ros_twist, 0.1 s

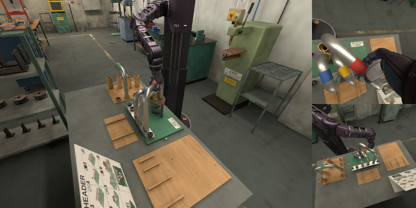R 559 -178 306, -17 -51 -84, 29 79 -54, 28, tips 13 19 105, 18 60 106, 4 60 106, -10 60 102, -22 55 92. Base. Camera 1316 -134 741, -80 -3 -60, -4 100 1

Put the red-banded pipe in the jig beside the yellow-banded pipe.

twist: {linear: {x: 0.001, y: -0.005, z: -0.016}, angular: {x: 0.00, y: 0.00, z: 0.00}}
gripper: {position: 0.013}
thumb: {thumb_x: 0.000, thumb_y: 0.000, thumb_z: 0.000}
index: {index_x: 0.000, index_y: 0.000, index_z: 0.000}
middle: {middle_x: 0.000, middle_y: 0.000, middle_z: 0.000}
ring: {ring_x: 0.000, ring_y: 0.000, ring_z: 0.000}
little: {little_x: 0.000, little_y: 0.000, little_z: 0.000}
cmd_vel: {linear: {x: 0.000, y: 0.000}, angular: {z: 0.00}}
